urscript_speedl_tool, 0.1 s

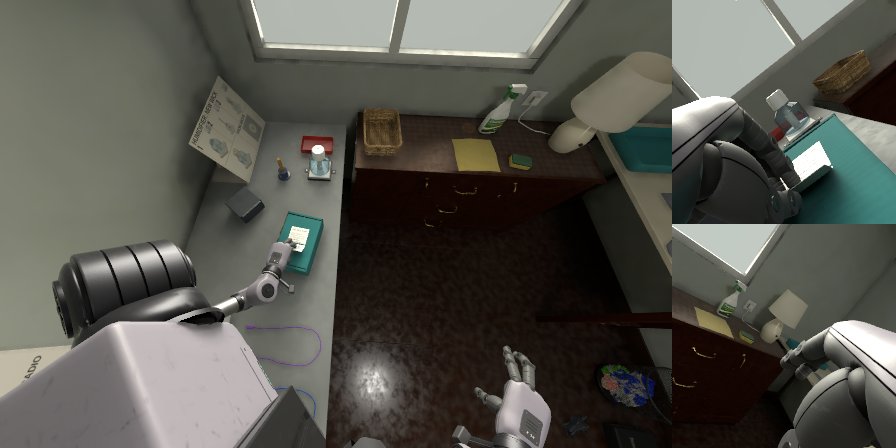R 362 601 -105, 27 90 35, 56 -44 70, 96, tips 15 -12 123, 26 105 124, 5 107 126, -11 40 66, -27 37 60. L -171 843 267, 12 86 50, -21 51 -83, 0, tips 15 -40 124, 21 -55 125, 5 -54 124, -12 -43 56, -28 -40 51. Base. Camera 949, 0 91 40, 100 0 0

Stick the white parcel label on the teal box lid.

speedl(in_tool([0.000, 0.000, 0.000, 0.00, 0.00, 0.00]), a=5) # right
rq_move(0) # right
set_thumb([0.000, 0.000, 0.000]) # right
set_index([0.000, 0.000, 0.000]) # right
set_middle([0.000, 0.000, 0.000]) # right
set_ring([0.000, 0.000, 0.000]) # right
set_little([0.000, 0.000, 0.000]) # right
speedl(in_tool([-0.003, -0.018, 0.007, -0.68, 0.00, 0.01]), a=5) # left
rq_move(235) # left
set_thumb([0.000, 0.039, 0.000]) # left
set_index([0.005, -0.038, 0.000]) # left
set_middle([0.000, -0.033, 0.000]) # left
set_ring([0.000, 0.000, 0.000]) # left
set_little([0.000, 0.000, 0.000]) # left
set_base([0.000, 0.000, 0.00])
